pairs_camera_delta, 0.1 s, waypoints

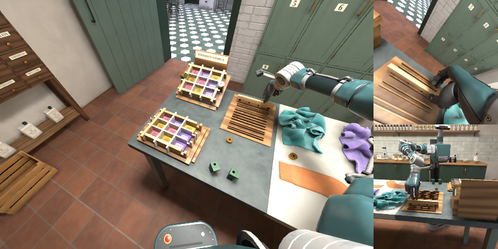R 417 -136 726, 0 64 77, 45 -69 57, 21, tips 15 29 124, 24 65 125, 7 65 125, -10 40 66, -21 39 59. Base. Camera 555, 0 -63 -78

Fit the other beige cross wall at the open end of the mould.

position x=+0 y=+1 z=+2 rotation rx=+0.1 ry=+0.1 rz=-0.2 grip=+1 thumb thumb_x=+0 thumb_y=+0 thumb_z=+0 index index_x=+0 index_y=+0 index_z=+0 middle middle_x=+0 middle_y=+0 middle_z=+0 ring ring_x=+0 ring_y=+0 ring_z=+0 little little_x=+1 little_y=-1 little_z=-2 | base forward=+0 left=+0 turn_left=+0.0
